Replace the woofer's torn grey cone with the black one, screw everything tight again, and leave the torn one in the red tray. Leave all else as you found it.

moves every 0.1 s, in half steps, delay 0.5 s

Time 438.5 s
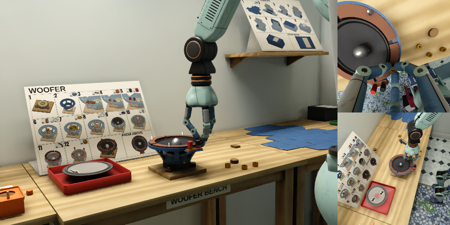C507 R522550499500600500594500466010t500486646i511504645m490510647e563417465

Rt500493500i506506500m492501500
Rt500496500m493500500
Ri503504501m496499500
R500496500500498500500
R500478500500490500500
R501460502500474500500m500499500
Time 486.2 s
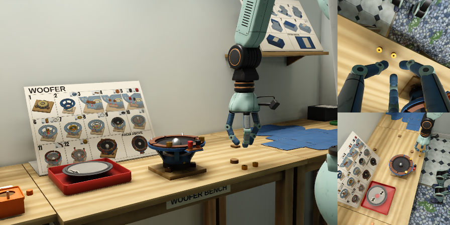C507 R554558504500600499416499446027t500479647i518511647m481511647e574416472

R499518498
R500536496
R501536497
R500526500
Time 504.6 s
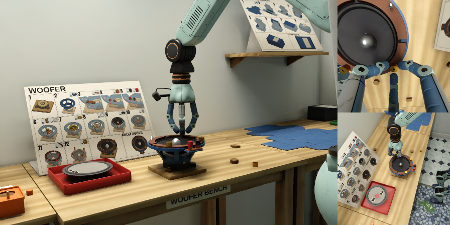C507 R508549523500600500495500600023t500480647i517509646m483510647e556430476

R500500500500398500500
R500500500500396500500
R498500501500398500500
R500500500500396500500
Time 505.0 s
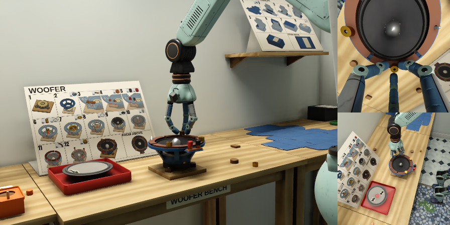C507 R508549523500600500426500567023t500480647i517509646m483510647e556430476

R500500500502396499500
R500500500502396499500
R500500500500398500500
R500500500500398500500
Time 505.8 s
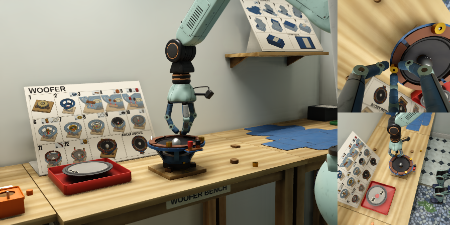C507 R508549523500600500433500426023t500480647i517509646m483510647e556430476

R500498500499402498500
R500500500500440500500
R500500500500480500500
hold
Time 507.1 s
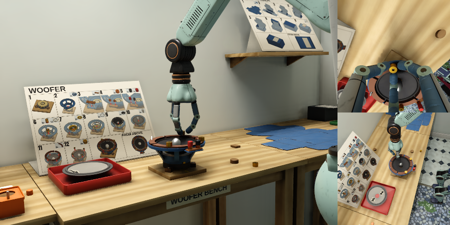C507 R508549523500600500558500418017t500484647i514508647m485508647e556430476

R500500500500602500500t500510496i490496494m514491493
R500500500500604500500i489496494
R500500500501604502500
R500500500501604502500m512490493
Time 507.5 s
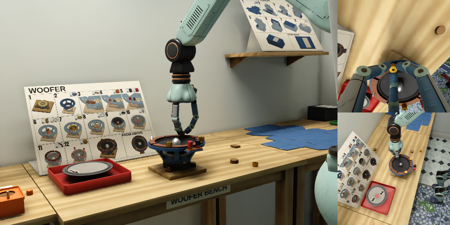C507 R508549523500600500545500411014t500484647i512506647m486508648e556430476

R498500501500604500500
R499500503500604500500
R501500502500602500500
R501500502498602501500
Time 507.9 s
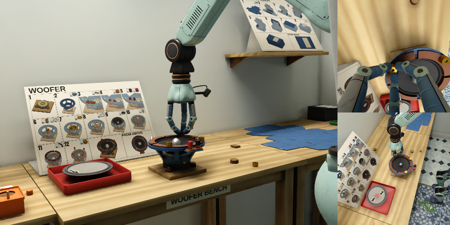C507 R508549523500600500471500404011t500487646i511505646m488509647e556430476

R501500502498602501500
R501500502500604500500
R501500502500604500500
R502500503500604500500i488497494m511489493
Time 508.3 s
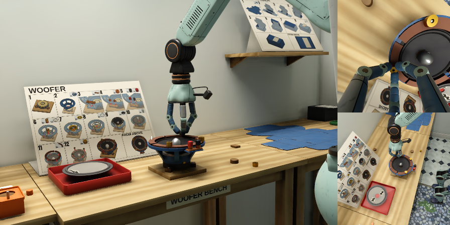C507 R508549523500600500411500454011t500487646i512505646m488509647e556430476

R502500503500602500500
R503500501500604500500
R503500501500602500500
R503500501500602500500
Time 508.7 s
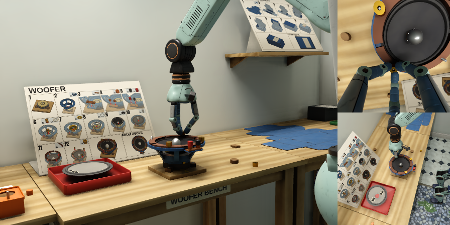C507 R508549523500600500404500529011t500487646i512505646m489509647e556430476

R503500501500604500500
R503500501500606500500i487498494m510489493
R503500501500604500500
R504500500500602500500
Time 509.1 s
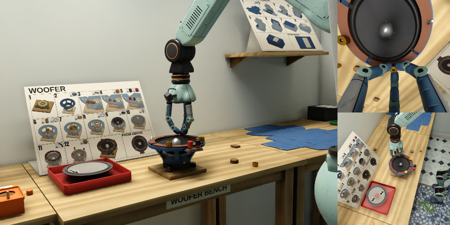C507 R508549523500600500454500589011t500487646i512505646m489509647e556430476

R503500498500604500500
R502502499500606500500
R502502499500602500500
R502502499500602500500
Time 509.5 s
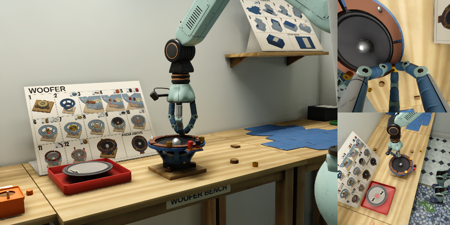C507 R508549523500600500530500595011t500487646i512505646m489508647e556430476

R501500497500604500500
R501500497500602500500
R501500497500596500500
R499500498500560500500
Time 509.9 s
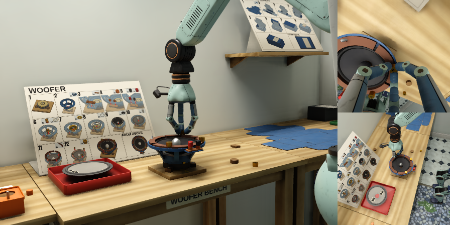C507 R508549523500600500589500546011t500486647i511506646m488508647e556430476

hold
hold
Rt501507496i490498495m511491493
Rt501506497i492498496m509493495
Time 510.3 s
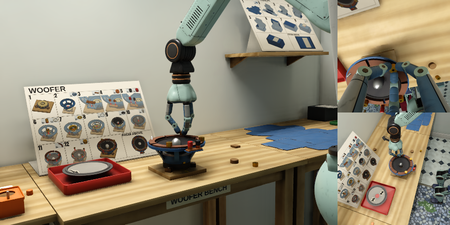C507 R508549523500600500595500470011t500486647i511506646m488508647e556430476

Rt500502499i497499499m503497499
Rt500499500i501501500m499501500
Rt500497500i503502500m497502500
Rt500495500i504503500m496502500
Rm496502500
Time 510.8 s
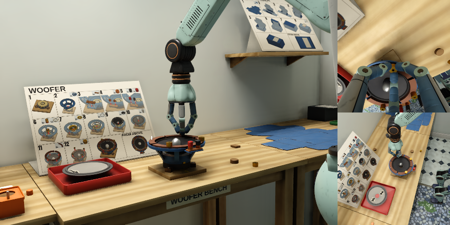C507 R508549523500600500584500446011t500486646i511506646m488508647e556430476

Rt500498500i503502500
Rm499500499
R501500502500494500500i501501500
R500500500500458500500
R500500500500418500500
R500500500500398500500
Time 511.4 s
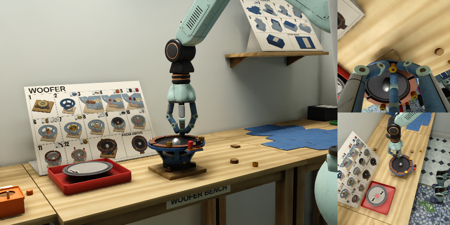C507 R508549523500600500584500446020t500481647i515508646m484510647e556430476

R500500500500396500500
R500500500500396500500
R500500500500396500500
R500500500500396500500
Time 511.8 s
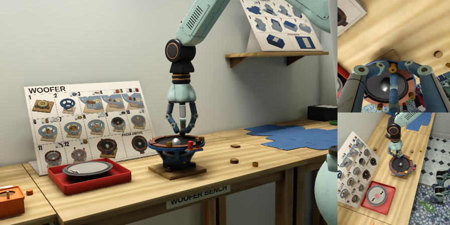C507 R508549523500600500591500457022t500481647i516509646m484510646e556430476

R500500500500398500500
R500500500500396500500
R500500500500396500500
R500500500500398500500
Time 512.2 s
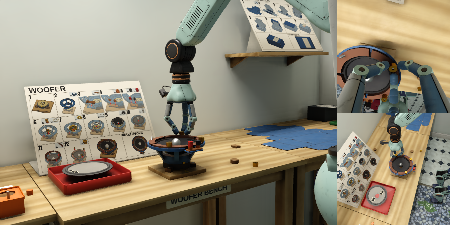C507 R508549523500600500595500533022t500481647i516509646m483510646e556430476

R500500500500396500500
R500500500500398500500
R500500500499396498500
R500500500501398497500
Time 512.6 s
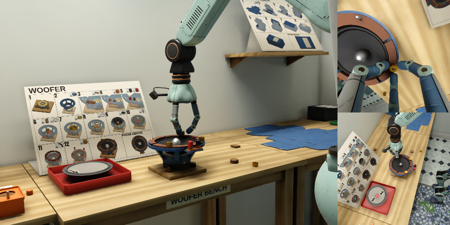C507 R508549523500600500543500590022t500481647i516509646m483510646e556430476

R500500500500398500500
R500500500500398500500
R501500502500396500500
R500500500500398500500
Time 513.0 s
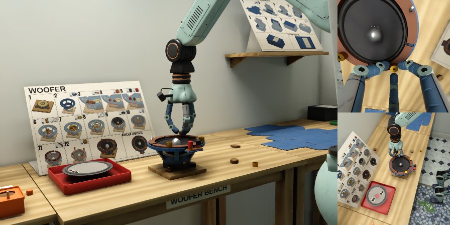C507 R508549523499600500466500594022t500481647i516509646m483510646e556430476

R500500500500398500500
R500500500500398500500
R500500500502398499500
R500500500502396499500
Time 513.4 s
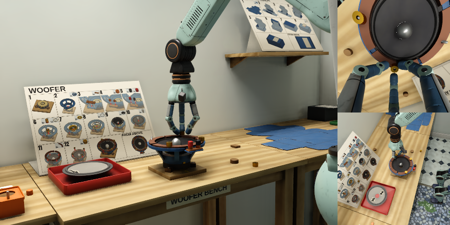C507 R508549523500600500410500543022t500481647i516509646m483510646e556430476

R500500500499398498500
R500500500499396498500
R500500500500396500500
R500500500500398500500
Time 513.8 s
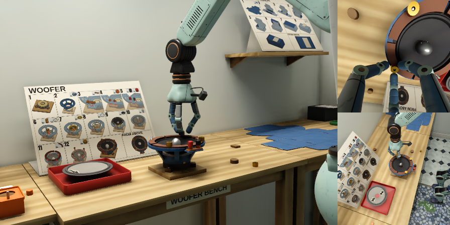C507 R508549523499600500406499467022t500481647i516509646m483510646e556430476

R500500500500396500500
R500500500500398500500
R500500500500404500500
R500500500500442500500
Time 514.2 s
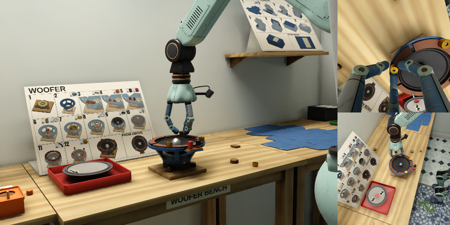C507 R508549523500600500458500409022t500481647i516509646m483510646e556430476

R500500500500478500500
hold
hold
R499500498t500505500i496498500m504497500
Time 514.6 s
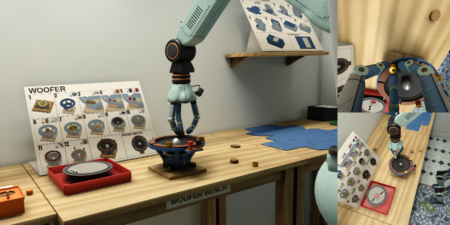C507 R508549523500600500534500406022t500481647i516509646m483510646e556430476

R497500499
Rt500505500i496498500
Rt500503500i496498500m504497500
Rt500500499i496498500m500500499
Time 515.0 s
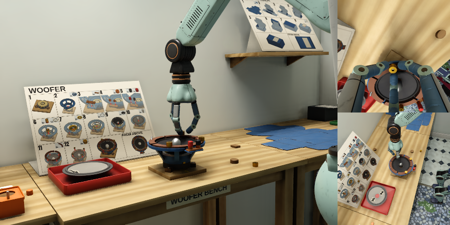C507 R508549523500600500558500419022t500481647i516509646m483510646e556430476

Ri498499500
Rt500505498i496498498m505497498
R500502500500508500500t500509497i493496495m509494496
R499500498500544500500t500507498i494497496m508495497
